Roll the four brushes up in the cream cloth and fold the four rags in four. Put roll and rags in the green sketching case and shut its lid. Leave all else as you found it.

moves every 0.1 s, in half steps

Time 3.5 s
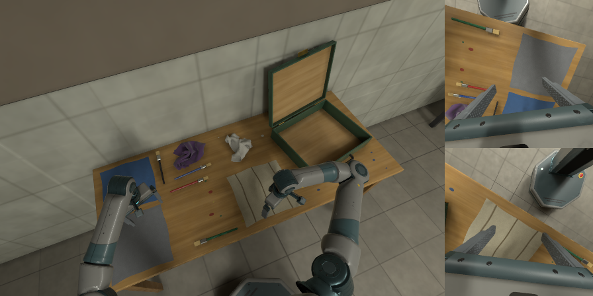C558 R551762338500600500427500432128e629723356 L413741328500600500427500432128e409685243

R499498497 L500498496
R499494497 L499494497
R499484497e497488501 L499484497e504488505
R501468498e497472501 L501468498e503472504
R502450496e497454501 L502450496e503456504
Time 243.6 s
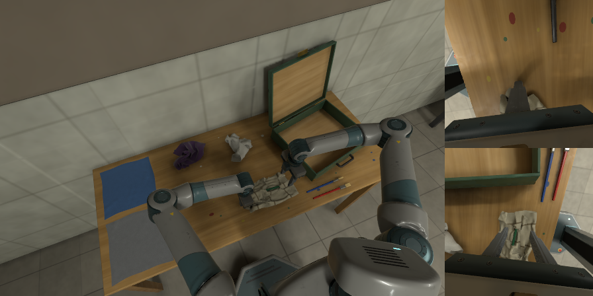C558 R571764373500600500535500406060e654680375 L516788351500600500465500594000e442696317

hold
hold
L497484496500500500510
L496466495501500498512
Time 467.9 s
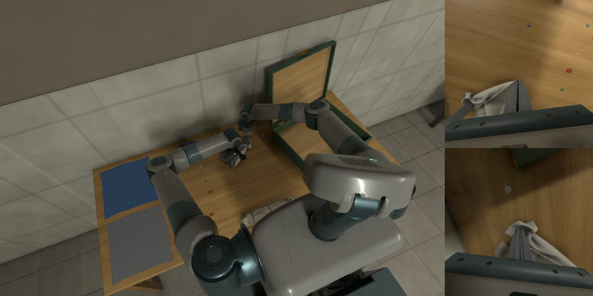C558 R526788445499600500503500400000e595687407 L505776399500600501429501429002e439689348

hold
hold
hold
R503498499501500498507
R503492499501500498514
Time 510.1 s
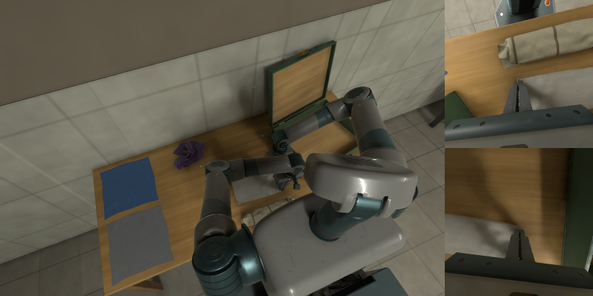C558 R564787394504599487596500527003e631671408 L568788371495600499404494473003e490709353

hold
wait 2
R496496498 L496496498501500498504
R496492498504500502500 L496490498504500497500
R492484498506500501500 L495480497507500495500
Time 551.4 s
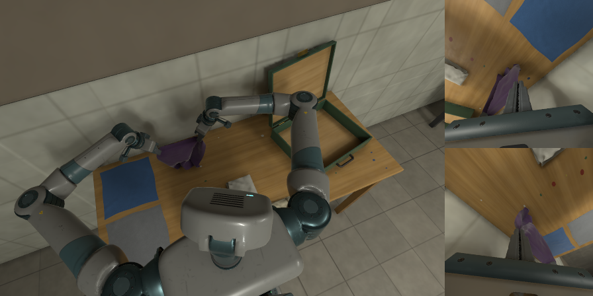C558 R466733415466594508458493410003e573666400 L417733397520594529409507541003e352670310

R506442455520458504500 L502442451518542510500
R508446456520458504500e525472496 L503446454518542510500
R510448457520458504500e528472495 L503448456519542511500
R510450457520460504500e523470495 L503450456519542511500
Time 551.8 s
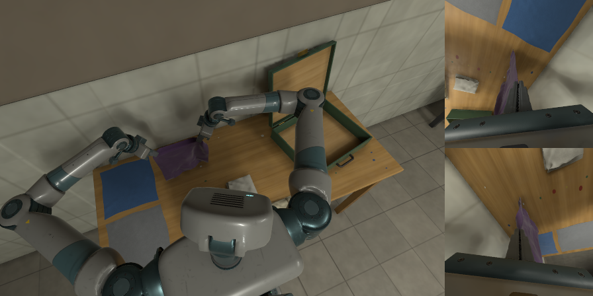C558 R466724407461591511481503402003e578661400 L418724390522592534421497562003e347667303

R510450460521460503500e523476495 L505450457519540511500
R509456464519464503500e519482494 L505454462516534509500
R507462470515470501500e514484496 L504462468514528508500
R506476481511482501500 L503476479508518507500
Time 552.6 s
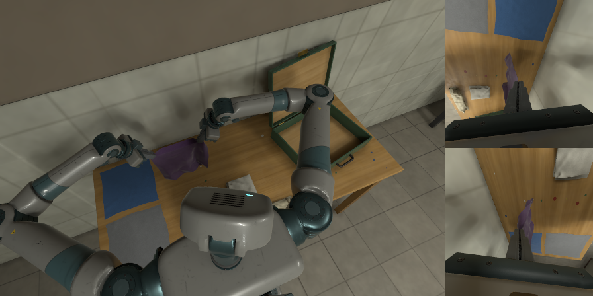C558 R468716401456589513505517402003e582657398 L419715382525589538440484578003e343663296

hold
hold
hold
hold
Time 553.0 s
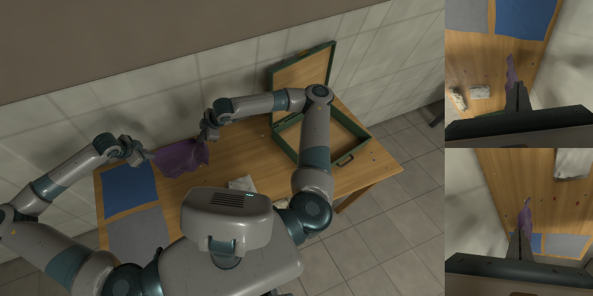C558 R468716400456589513505517402003e582657398 L419715382525589538440484578003e343663295

hold
hold
hold
hold
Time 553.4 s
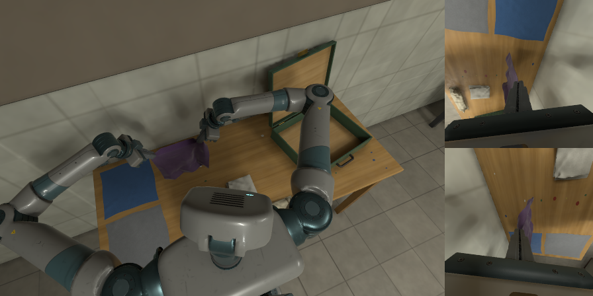C558 R468716401456589513505517402003e582657398 L419715382525589538440484578003e343663295

hold
hold
hold
hold
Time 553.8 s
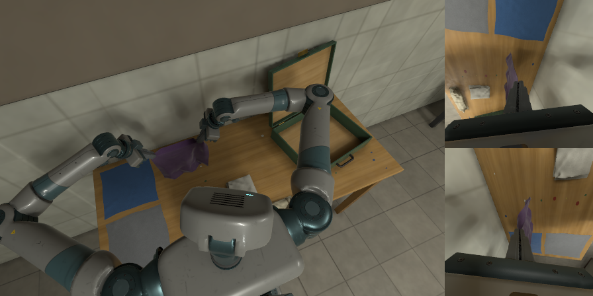C558 R468716400456589513505517402003e582657398 L419715382525589538440484578003e343663295

hold
hold
hold
hold
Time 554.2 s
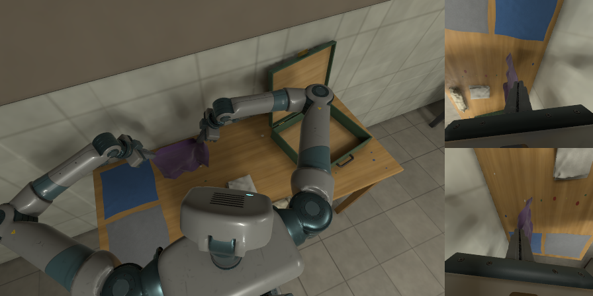C558 R468716400456589513505517402003e582657398 L419715382525589538440484578003e343663295

hold
hold
hold
hold
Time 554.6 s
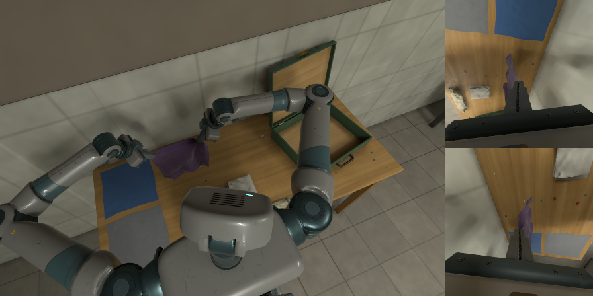C558 R468716400456589513505517402003e582657398 L419715382525589538440484578003e343663295

hold
hold
hold
hold
hold
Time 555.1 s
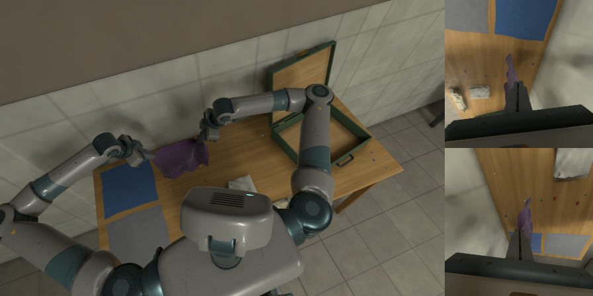C558 R468716400456589513505517402003e582657398 L419715382525589538440484578003e343663295

R507500483496498498500 L505500482496502500500
R513500468492498498500 L511502467492502498500
R520502447489498496500 L518502446489502496500
R526504432485498494500 L522504430487504495500
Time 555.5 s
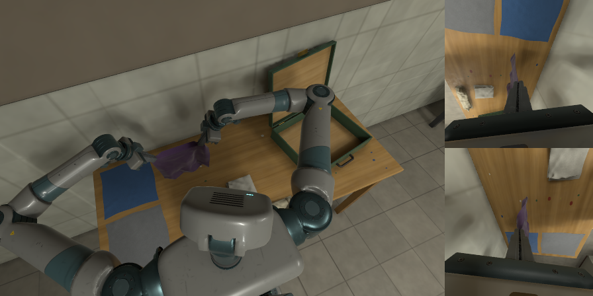C558 R470716395457590508506512401003e583657398 L420716377527590534440488579003e343663294

R530506421483496493500 L526504419482504495500
R532506417482496492500 L528506415481504494500
R532506417482496492500 L528506415481504494500
R532504417482496492500e508494498 L528506415481504494500e494498485
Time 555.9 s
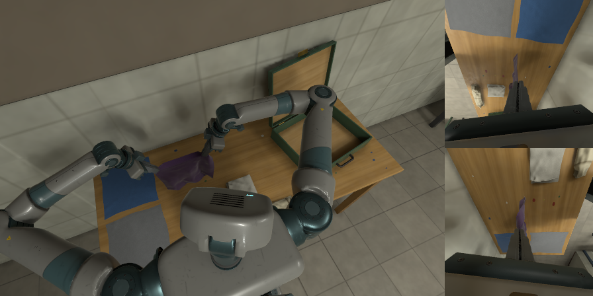C558 R475717382461592499509502400003e585657398 L425717364531592525441498581003e341663291

R532504417482496492500 L528506415481504494500e493496484
R532504417482494492500 L528506415481504494500e497496489
R532504417481494494500 L528506415481504494500e497500489
R533502420481496494500 L529504418481504494500e495504488
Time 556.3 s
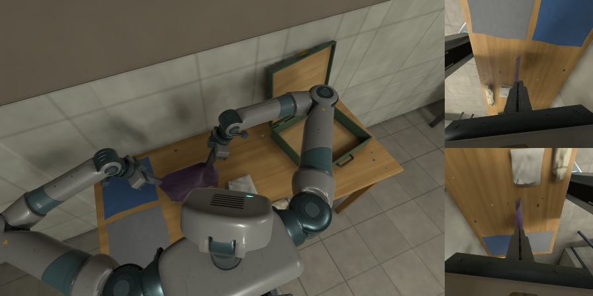C558 R480718369464593488511492401003e586657397 L430718350535593515443508582003e340662288

R530504430483496493500 L524504427482504495500e498502492
R523502442487498495500 L521502441487504495500
R516502463491498495500 L512502461490502497500
R509500480
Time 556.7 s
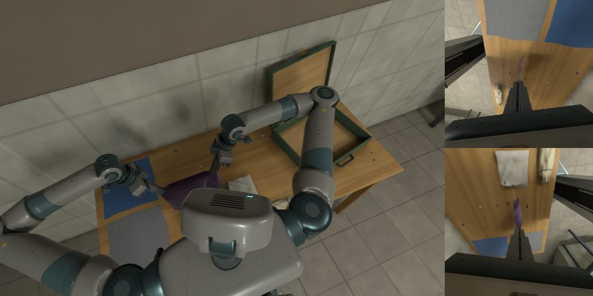C558 R483719360467592481512485402003e587658397 L433719341537592508445516582003e339663286

hold
hold
hold
R500504504 L498504504
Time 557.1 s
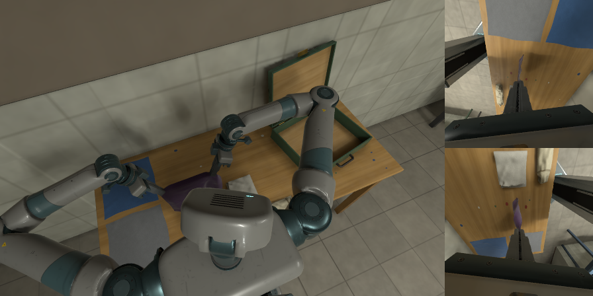C558 R483719360467592481512484402003e587658397 L433719341538592507445516582003e339663286

R498510508 L495510509
R496518516498500499500 L494518515498502499500
R493526521496498498500 L493524521
R493530526 L492530523496502500500
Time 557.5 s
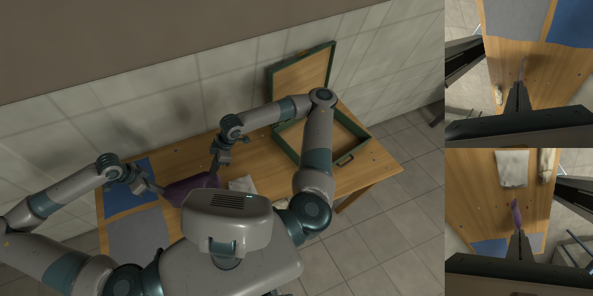C558 R482722362468592479512482402003e586660397 L432722344539592506446518582003e340664287

R493530526 L491532525
R492530527498500499500 L490532526497500501500
R491532529 L489532528497500501500
R488534534498502499500 L486532533497498501500
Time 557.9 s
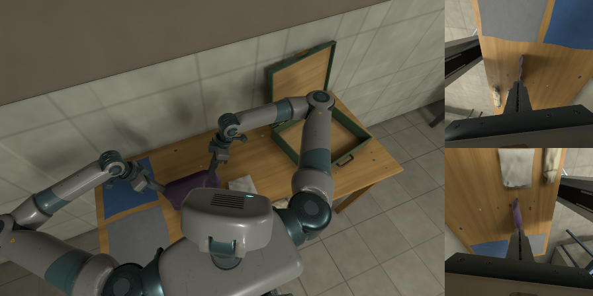C558 R481727367468592478513481403003e586663397 L430727348539592504446520582003e341668289

R487536541 L485534540
R487536545498502499500 L483536543
R486536547 L482538545500498500500
R486536547500504500500 L481538547500496500500
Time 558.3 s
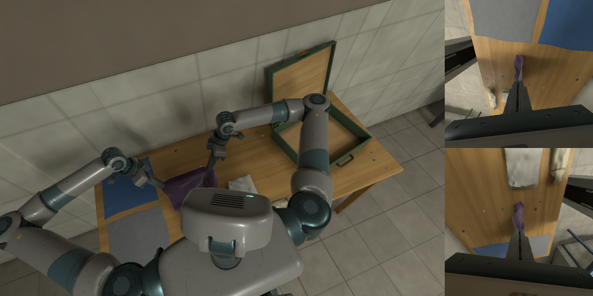C558 R478734374469592477512479403003e584667398 L428733355539592503445521581003e342671292

R486538547501504498500 L481538547
R486536547 L484538546499496502500
R486538547501502498500e479514505 L484538546e513512526
R485538549500504500500 L481538547499496502500
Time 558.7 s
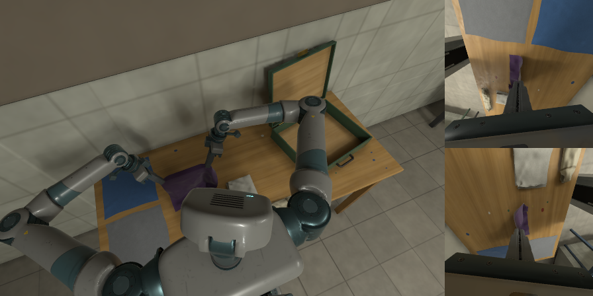C558 R475740381469592477510479403003e582671398 L425740363539592503444521580003e344674295

R485536549 L481536547
R486536547 L482538545
R487538545501502498500 L483538543502496501500
R487538545501504498500 L483538543
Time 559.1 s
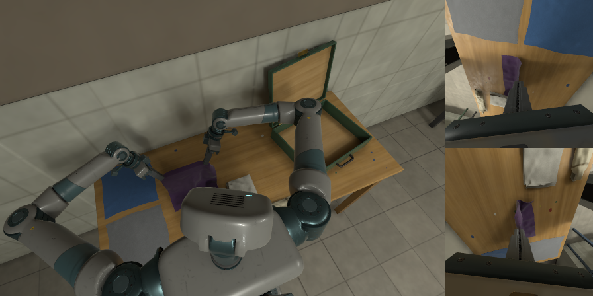C558 R472746389468592477508478403003e579673398 L422746371539592503443522579003e346676299

R488538543503504499500 L484536541502496501500
R488538543 L485538540501496503500
R487538541504504500500 L485538540
R487538541 L485538540
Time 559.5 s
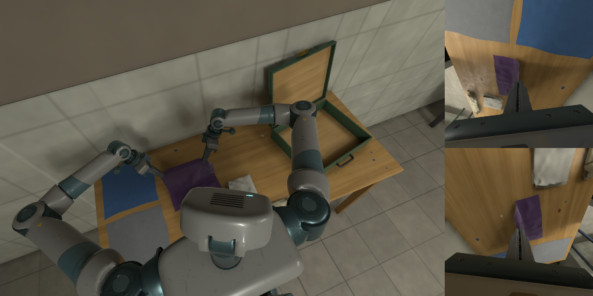C558 R470753396468592478506479402003e575677399 L420752377539592504441521578003e348680302

R489536542 L483538539504496502500
R489538542503504499500 L483538539
R488536539 L483536539504496502500
R490532535 L485532535
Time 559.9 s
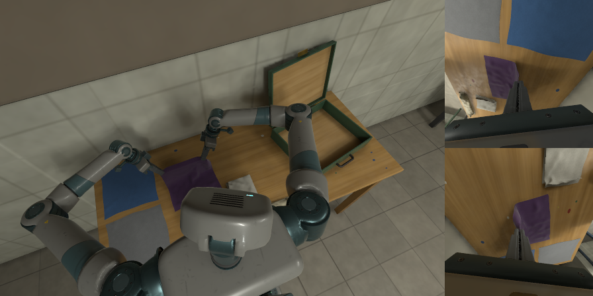C558 R467759402468592479505480402003e572681399 L417759384538592506440520577003e351683305

R493526530504502500500e478510502 L489526528
R497516519e486506501 L493516517501498503500
R499508511e490502501 L496508507
Re493502501
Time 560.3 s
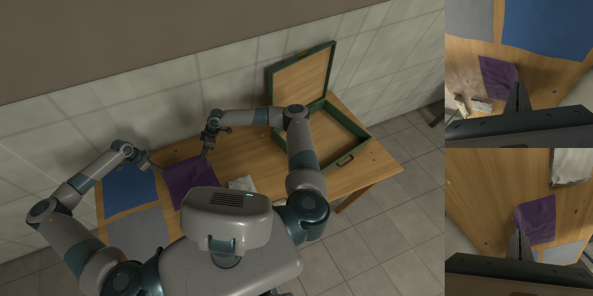C558 R466762405467592481504481402003e570682399 L416762387538592507439519577003e353685307

hold
R502498501500500500500
hold
hold
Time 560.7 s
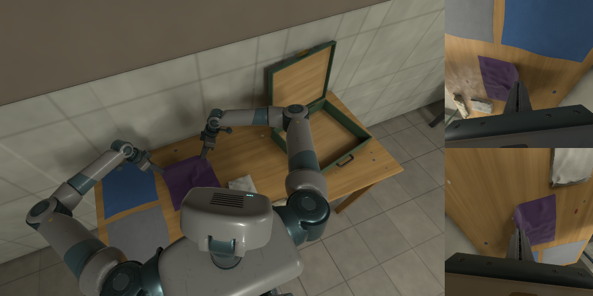C558 R466762405467592480504481402003e570682399 L416762387538592507439519577003e353685307

hold
R507500492509500500500 L506498489505498503500
R510502485518498501500 L512500479511496508500e486492481
R516502475529496502500 L517502464520492513500
R520502468535494503500 L522502455525490516500
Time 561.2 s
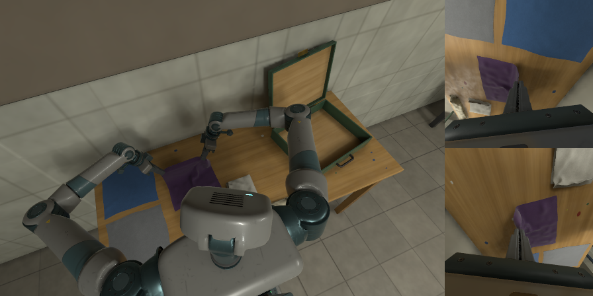C558 R467762404467593487505489401003e572681398 L417762385534593512437513576003e351684304

R522502464540494506500 L529504447529488518500
R523504462543494505500 L530504446531488519500
R523508458543496505500 L531506444531488519500
R525512454541498504500 L531510444531490519500
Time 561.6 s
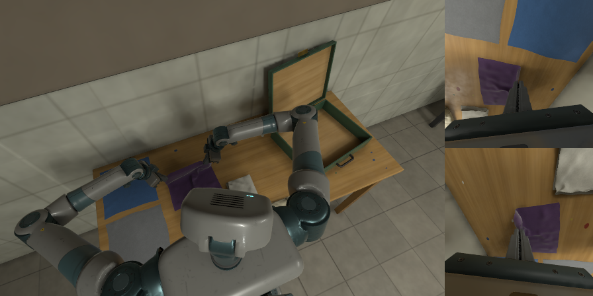C558 R471763398464593508508512401003e578682397 L422763376522593530431493572003e347686297

R525514450540502506500e515540485 L529514443533490518500
R525516450539504508500 L529516443533492518500
R524520447537506507500 L529518443533492518500
R524522447537506507500 L528522445533494518500
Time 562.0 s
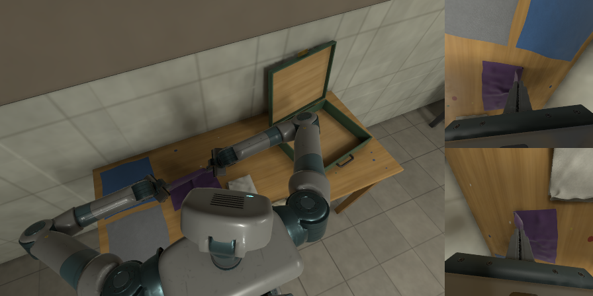C558 R475767390461587529506534406003e581690394 L426766367511588547430473566003e348695291

R522528451536506506500 L526528448532494517500
R522534455533508507500 L523534453529494518500e529578477
R520540459529508505500 L521538457527494517500e533578477
R518542459528506504500 L520542459524494515500e536576476
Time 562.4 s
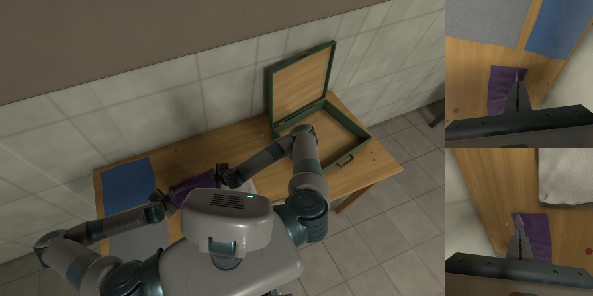C558 R478772382459579546501551414003e580704389 L430772359501579561431456558003e352708286

R518542462523504504500 L518542462521494512500e533568473
R517542466519504503500 L517542466518496510500
R514542474514502503500 L514542471512498507500
R512540479e498536478 L510540478
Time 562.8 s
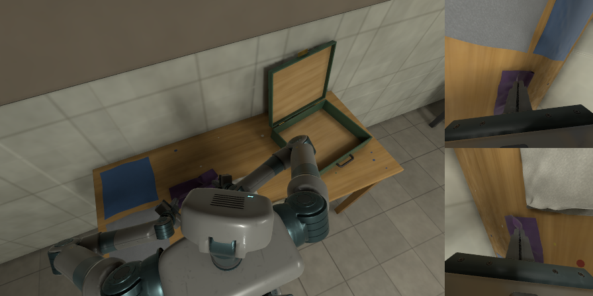C558 R481779377459573555499560420003e579714383 L433779354495572569433446551003e357718282

R508534486e499522486 L509534484504500502500
R506526489e498514492 L506526489
Re498508495 L504516493
hold
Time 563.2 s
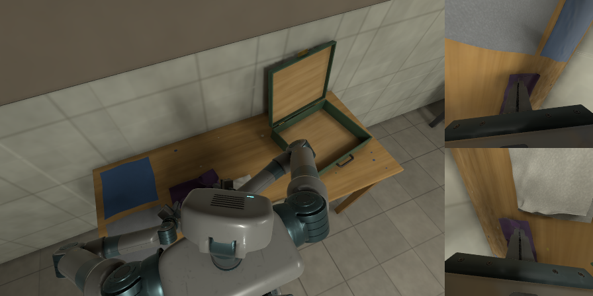C558 R482784375459571557498562421003e579718381 L434784352494571570433445550003e359722280

hold
R503500499
hold
hold
R501498498502500501510 L498498499502500501510
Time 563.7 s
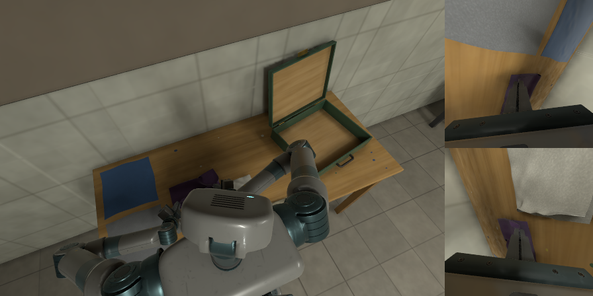C558 R482785375459571556498561421003e580718381 L434785352494571570433445550003e359722280

R501498498502502501506 L499498497502500501506
R501498498504502502500
R501498498504500502506 L501498498502500501506
R501498498504500500500 L501498498504498502500
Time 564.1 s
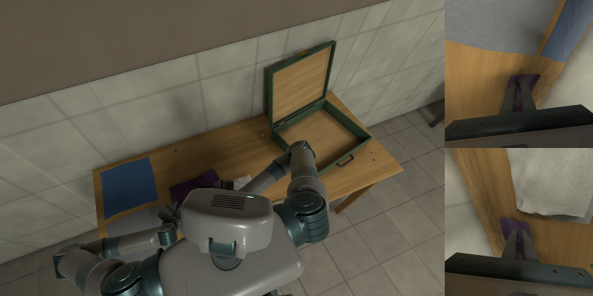C558 R482785375458570558497563422013e580719380 L434785352494570571433444550013e359722279

R502498496504500500503 L502498496504498502503
R503498495 L503498495504500500500
R508500490502500501500 L501500489
R512500486 L502500480502500501500
